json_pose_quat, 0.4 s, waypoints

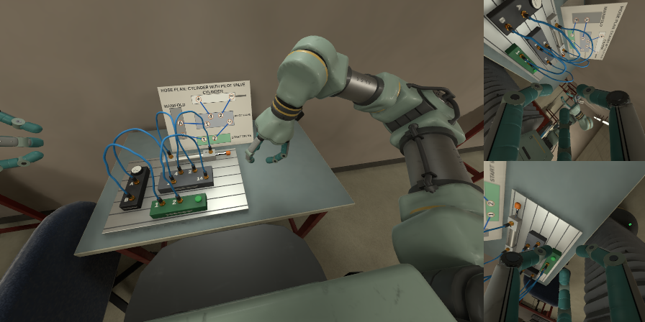R 409 -119 250, 13 23 -97, -99 1 -13, 44, tips 0 -30 147, 26 15 146, -26 15 146. L 408 352 369, 42 -71 -57, 89 19 41, 44, tips 0 30 146, 26 -15 147, -26 -15 146. Base. Head -10 48. Camera 102 -12 581, 66 -12 -75, -17 -98 0
{"right": {"position": [0.409, -0.119, 0.250], "rotation": [0.126, -0.701, 0.701, 0.037], "gripper": 0.044, "thumb": [0.000, -0.030, 0.147], "index": [0.026, 0.015, 0.146], "middle": [-0.026, 0.015, 0.146]}, "left": {"position": [0.408, 0.352, 0.369], "rotation": [0.447, 0.626, 0.628, -0.117], "gripper": 0.044, "thumb": [0.000, 0.030, 0.146], "index": [0.026, -0.015, 0.147], "middle": [-0.026, -0.015, 0.146]}, "base": [0.000, 0.000, 0.000], "head": [-0.175, 0.838]}

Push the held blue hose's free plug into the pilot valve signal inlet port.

{"right": {"position": [0.409, -0.118, 0.250], "rotation": [0.124, -0.701, 0.702, 0.036], "thumb": [0.000, -0.031, 0.146], "middle": [-0.027, 0.015, 0.146]}, "left": {"position": [0.408, 0.351, 0.370], "index": [0.025, -0.014, 0.146]}, "base": [0.001, 0.000, 0.000], "head": [-0.180, 0.837]}
